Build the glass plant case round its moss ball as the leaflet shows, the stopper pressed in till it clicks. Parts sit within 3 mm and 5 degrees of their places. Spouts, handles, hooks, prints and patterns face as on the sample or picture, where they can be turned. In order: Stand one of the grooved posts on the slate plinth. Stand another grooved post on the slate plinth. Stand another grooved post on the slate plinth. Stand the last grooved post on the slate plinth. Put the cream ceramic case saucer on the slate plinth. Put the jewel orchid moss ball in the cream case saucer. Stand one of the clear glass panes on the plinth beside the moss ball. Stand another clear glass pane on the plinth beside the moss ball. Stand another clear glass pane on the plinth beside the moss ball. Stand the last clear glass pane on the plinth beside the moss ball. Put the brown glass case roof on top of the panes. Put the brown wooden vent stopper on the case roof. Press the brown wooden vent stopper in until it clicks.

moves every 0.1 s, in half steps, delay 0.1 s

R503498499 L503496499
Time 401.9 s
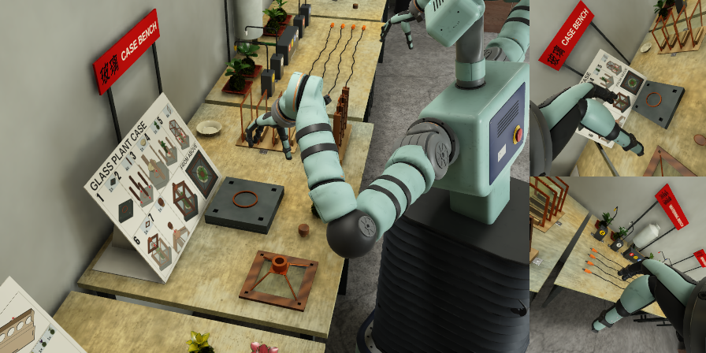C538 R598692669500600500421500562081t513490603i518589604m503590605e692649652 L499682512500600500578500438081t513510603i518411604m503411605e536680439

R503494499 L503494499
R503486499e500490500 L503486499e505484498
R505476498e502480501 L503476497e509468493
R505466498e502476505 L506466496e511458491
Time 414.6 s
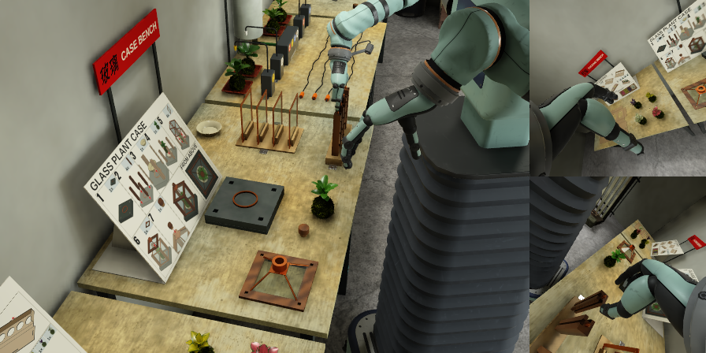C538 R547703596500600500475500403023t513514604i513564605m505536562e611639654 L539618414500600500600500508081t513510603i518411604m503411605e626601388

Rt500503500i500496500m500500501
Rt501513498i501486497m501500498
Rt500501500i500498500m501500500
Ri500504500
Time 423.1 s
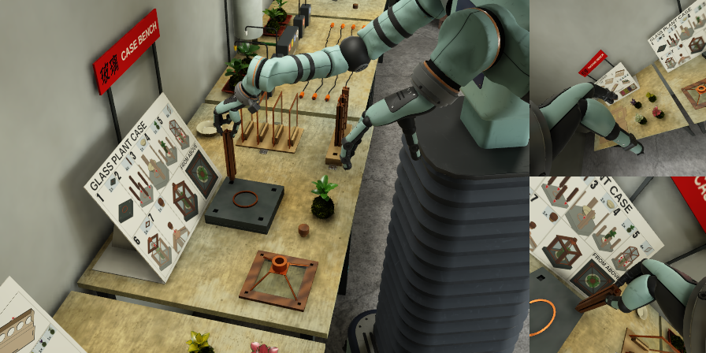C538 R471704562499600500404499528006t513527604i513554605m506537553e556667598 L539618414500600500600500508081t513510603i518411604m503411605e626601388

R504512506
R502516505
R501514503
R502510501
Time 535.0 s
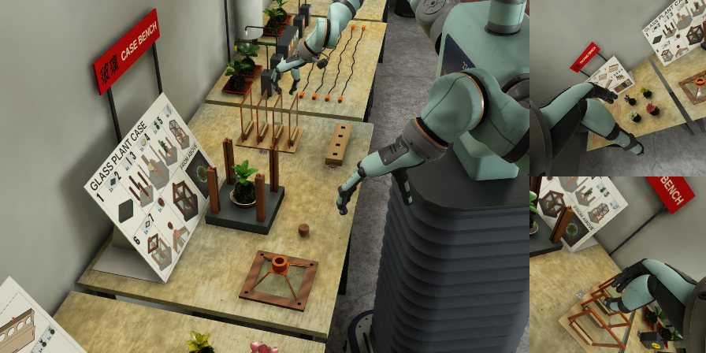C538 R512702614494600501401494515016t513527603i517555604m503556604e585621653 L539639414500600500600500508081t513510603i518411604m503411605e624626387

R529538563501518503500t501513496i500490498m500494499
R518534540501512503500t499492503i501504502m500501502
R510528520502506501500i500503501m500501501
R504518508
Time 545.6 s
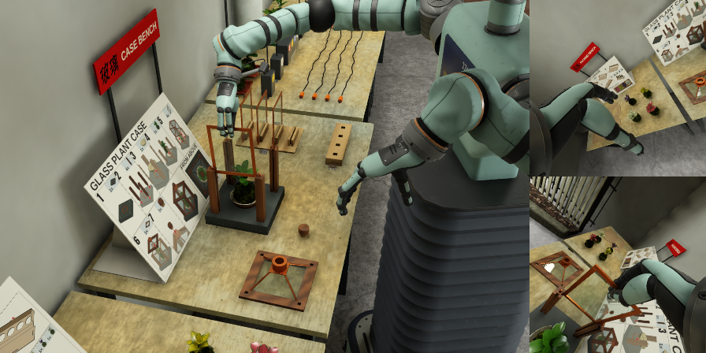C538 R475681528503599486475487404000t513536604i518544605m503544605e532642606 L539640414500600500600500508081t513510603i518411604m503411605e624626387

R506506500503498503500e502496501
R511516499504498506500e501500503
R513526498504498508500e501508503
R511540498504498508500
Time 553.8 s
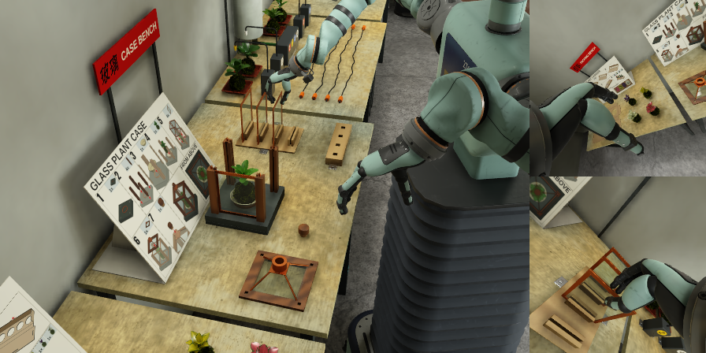C538 R504719627493600502403492525015t512525604i518553605m503553605e581634653 L539640414500600500600500508081t513510603i518411604m503411605e624626387

R502504501m500495500
Rt500505500i500495500m500494500
Rt500504500i500495500m500494500
Rt500504500i500495500m500494500
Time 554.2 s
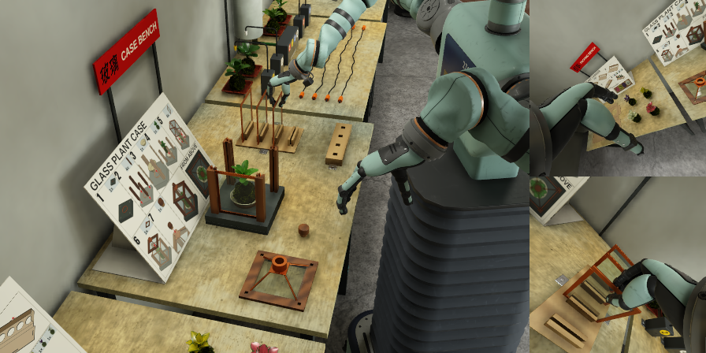C538 R504720627493600502403492525003t512531604i518547606m503546606e581635653 L539639414500600500600500508081t513510603i518411604m503411605e624626387

Rt500504500i500494500
Rt501509497i499494498m501496498
Rt504527486i498484491m501491494
Rt507540471i498474482m501485490
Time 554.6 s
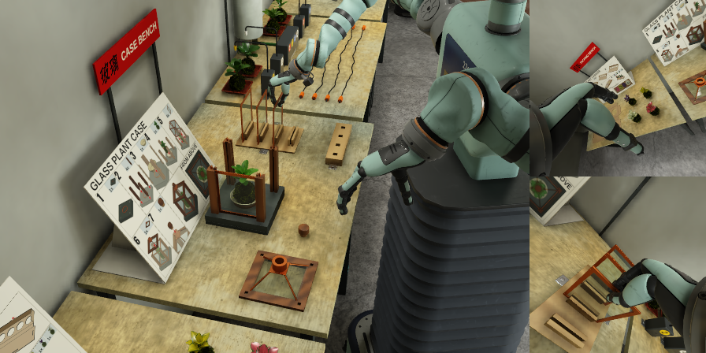C538 R504720627493600502403492525000t513533604i518543605m504544606e581635653 L539640414500600500600500508081t513510603i518411604m503411605e624626387

Rt508542467i497472480m501484489
Rt508541468i497471480m501482489
hold
hold
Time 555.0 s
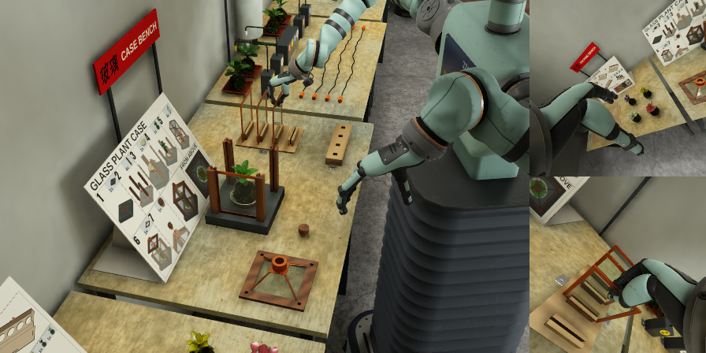C538 R504720627492600502403492525000t513535603i518543605m504544605e581635653 L539639414500600500600500508081t513510603i518411604m503411605e624626387

hold
R502494501
R502488501
R503476499
R503462499
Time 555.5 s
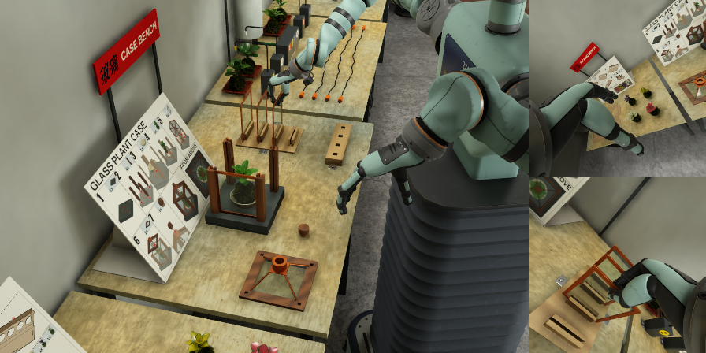C538 R504718627492600502403492525000t513535603i518543605m504544606e581633653 L539639414500600500600500508081t513510603i518411604m503411605e624626387

R499452491500496500500
R497448478500490500500
R490446456499482502500
R484446437497474501500
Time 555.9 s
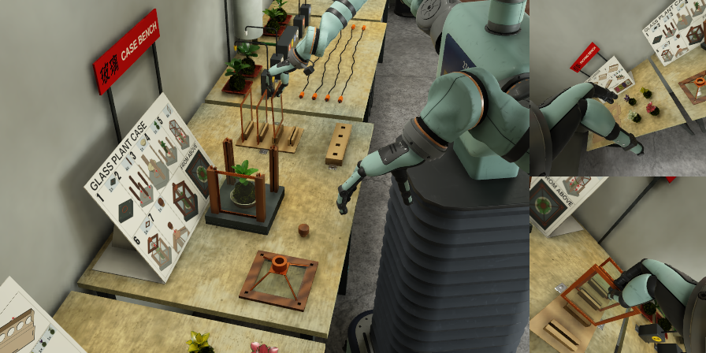C538 R502707621492600501402491517000t513535603i518544605m504544606e582628653 L539639414500600500600500508081t513510603i518411604m503411605e624626387

R482448428497466501500
R481452428497464501500
R481454432497462501500
R484456435497462501500
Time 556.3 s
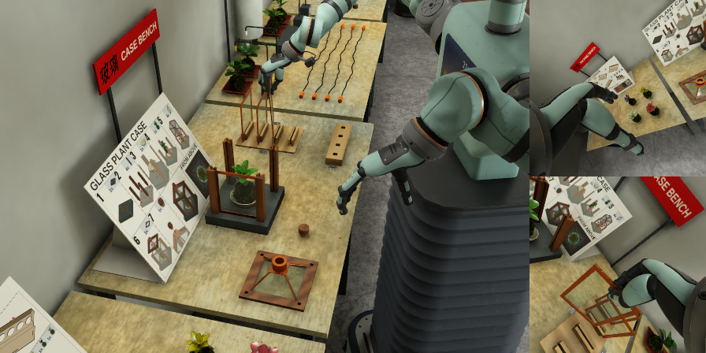C538 R498697605491600497401491490000t513535603i518544605m504544606e578627652 L539640414500600500600500508081t513510603i518411604m503411605e624626387

R486458438497462501500
R483460439497462501500
R483458439497464501500t507540470m501482488
R485458440497464501500
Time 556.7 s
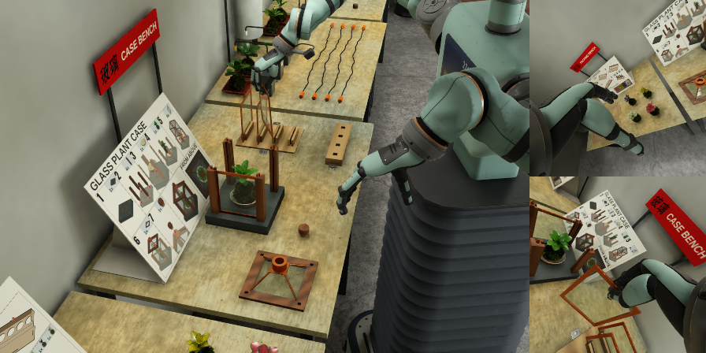C538 R494689591492599494408490462000t513535603i518544605m504543605e572627649 L539640414500600500600500508081t513510603i518411604m503411605e624626387

R485460440497462501500
R485460440497462501500
R485460440498462499500e458500475 Le500500500
R485460440496462499500
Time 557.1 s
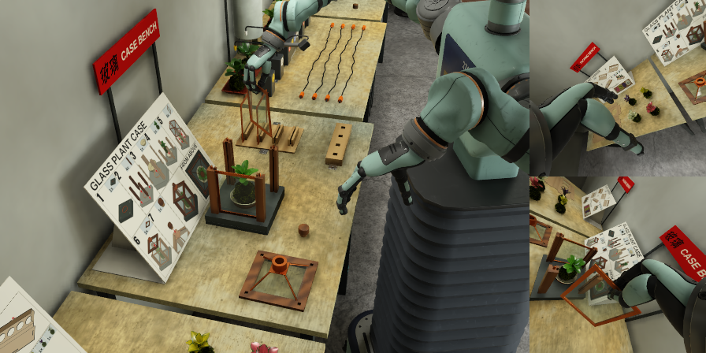C538 R489680577495599490423490438000t513535603i518544605m504543605e564627644 L539639414500600500600500508081t513510603i518411604m503411605e624626387

R484462442496462501500
R485464446497462501500
R489468454498464499500
R490472461498464499500
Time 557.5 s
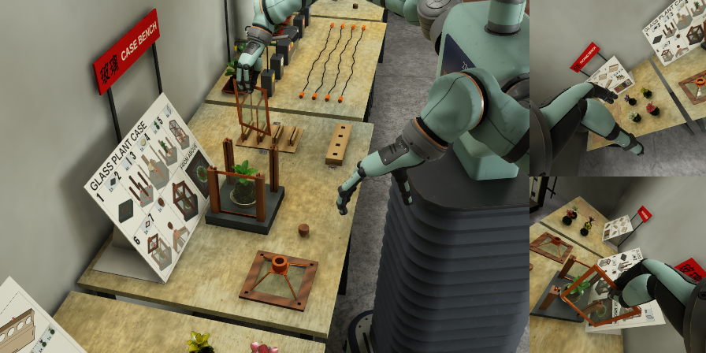C538 R486673565499599487444489418000t513535603i518544605m504543605e554630638 L539640414500600500600500508081t513510603i518411604m503411605e624626388

R492478468498464499500
R495482473498466499500
R496490480497472501500
R498500487497480501500
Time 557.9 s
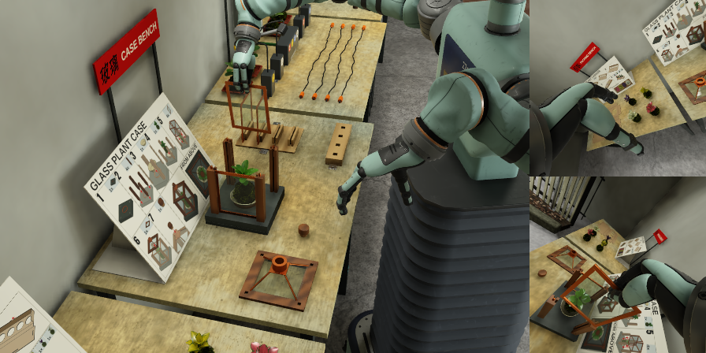C538 R484670558503599486467487407000t513535603i518544605m504543605e547633631 L539640414500600500600500508081t513510603i518411604m503411605e624626387

R500508494
R501512498500498500500
R502510501
R503504503
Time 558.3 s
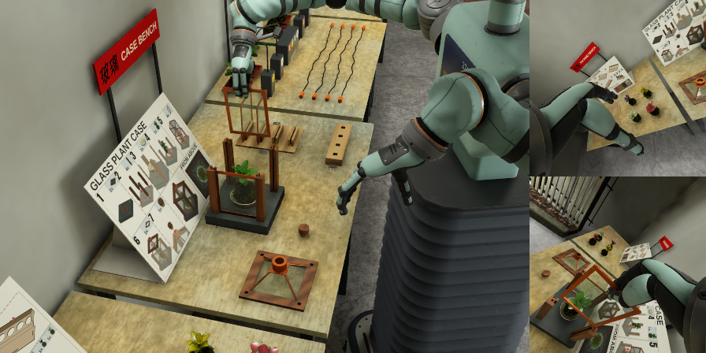C538 R483673557503599485471487405000t513535603i518544605m504543605e545635629 L539640414500600500600500508081t513510603i518411604m503411605e624626387

hold
R502498501
hold
hold
hold
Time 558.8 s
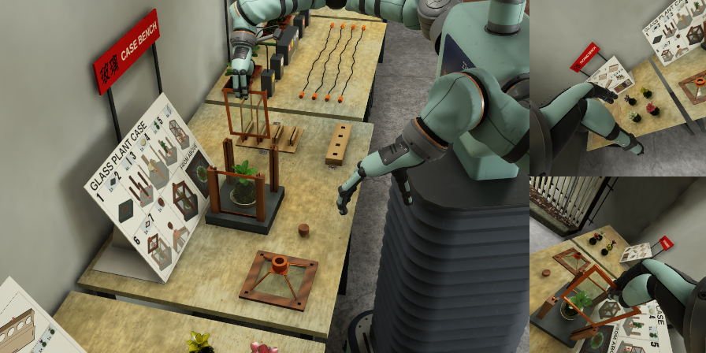C538 R483673557503599485471487405000t513535603i518544605m504543605e545636629 L539640414500600500600500508081t513510603i518411604m503411605e624626387

hold
hold
R503496503
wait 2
R504498501
Rt506540470i497471480m501481487
hold
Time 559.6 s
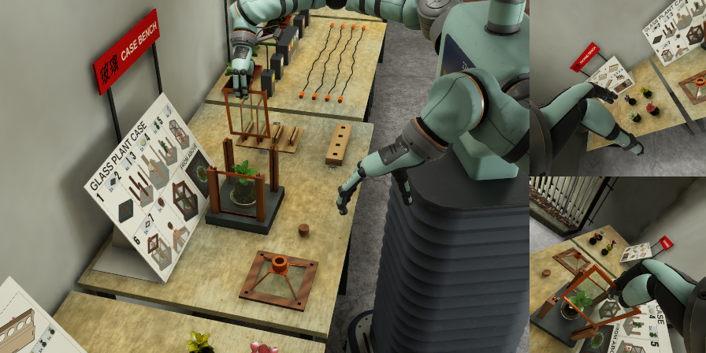C538 R484673558503599485471487405000t513535603i518544605m504543605e546636629 L539640414500600500600500508081t513510603i518411604m503411605e624626387

R504500501500498500500
R503504503
R503508503497496501500
R503512503
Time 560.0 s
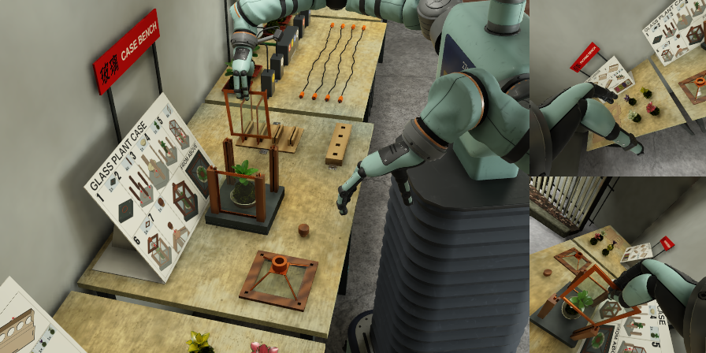C538 R484674558503599485472487405000t513535603i518543605m504544605e546637629 L539640414500600500600500508081t513510603i518411604m503411605e624626387

R503516503497498501500
R503516503
R501510503
R502504501
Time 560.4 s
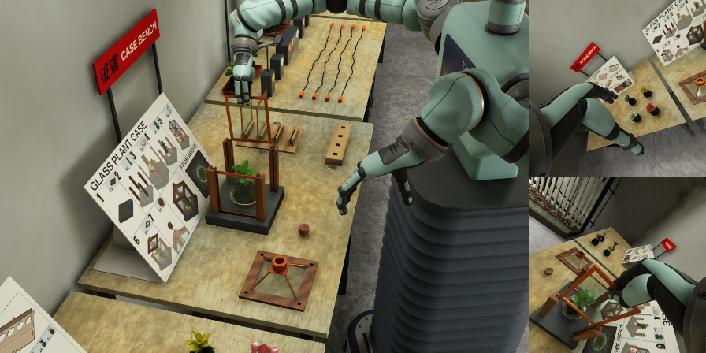C538 R484678558503599484474485405000t513535603i518543605m504544605e546639630 L539640414500600500600500508081t513510603i518411604m503411605e624626387

R502500501
hold
hold
hold
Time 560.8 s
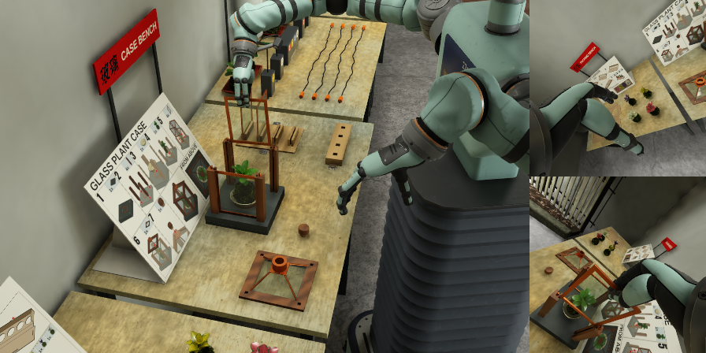C538 R484679558503599484474485405000t513535603i518543605m504544605e546640630 L539640414500600500600500508081t513510603i518411604m503411605e624626387

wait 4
R502498501
R500502500
R500506500
R502506501
R502504501
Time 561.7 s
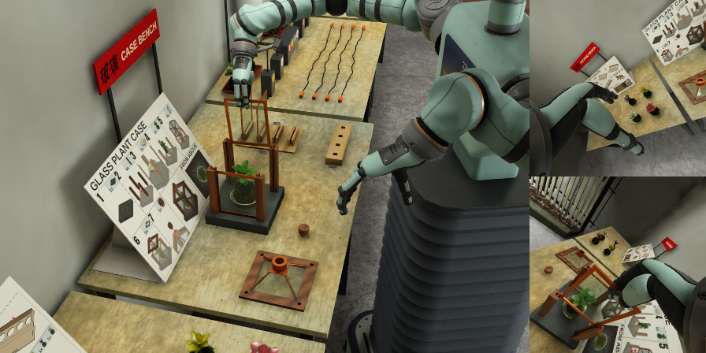C538 R484681558503599484474485405000t513535603i518543605m504544605e546641629 L539640414500600500600500508081t513510603i518411604m503411605e624626387

hold
hold
hold
R506504500501500504500
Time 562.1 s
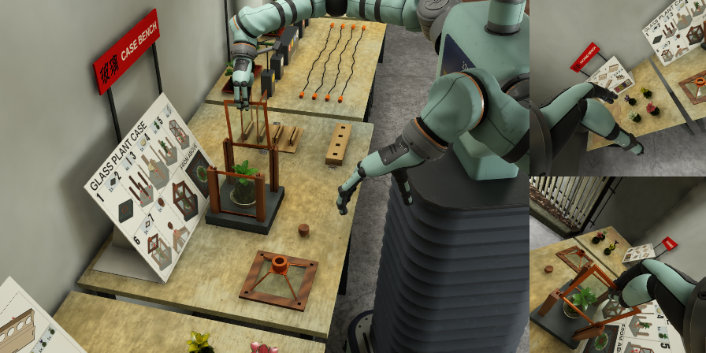C538 R484681558503599484474485405000t513535603i518543605m504543605e546641629 L539640414500600500600500508081t513510603i518411604m503411605e624626387

R511512499502500507500
R513520500501502509500t507539471m501480486e507502509
R515528501501502509500
R513534500
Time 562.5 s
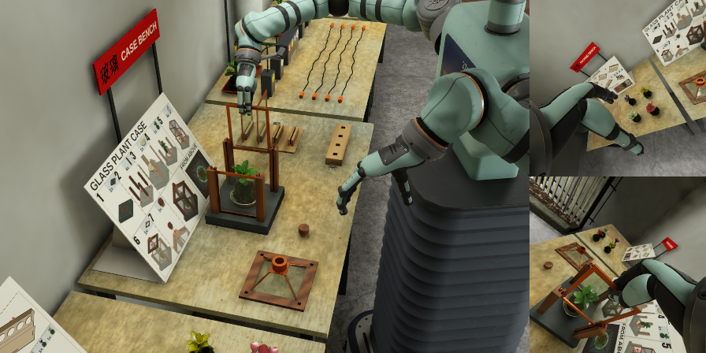C538 R485686558497599485474485405000t513535603i518543605m504543605e548642631 L539639414500600500600500508081t513510603i518411604m503411605e624626387

R506538500501500503500
R502536501
R502528501
R504514501
